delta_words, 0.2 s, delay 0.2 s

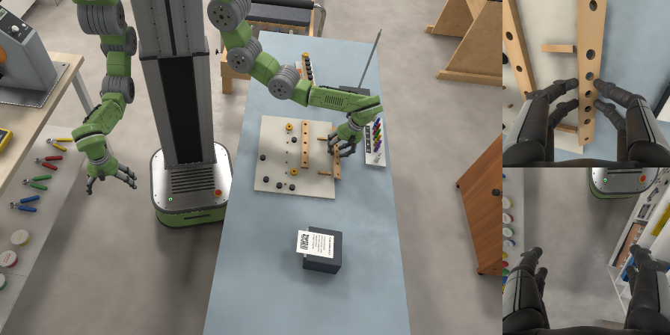R -429 1081 678, 0 100 0, 98 0 18, 126, tips 18 -74 147, 18 74 147, -18 74 147, -18 -74 147. L 389 1110 882, -20 98 2, 98 20 -9, 20, tips 19 17 146, 18 -19 146, -18 -19 146, -18 20 146. Base. Camera 1143, 4 82 58, 100 -5 0

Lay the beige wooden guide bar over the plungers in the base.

R left 1 tipaway 0i500500500m500500500r500500500 L left 11 up 5 away 2 tipright 7 close 15t500492497i500511496m500512496r500485494 B500500500
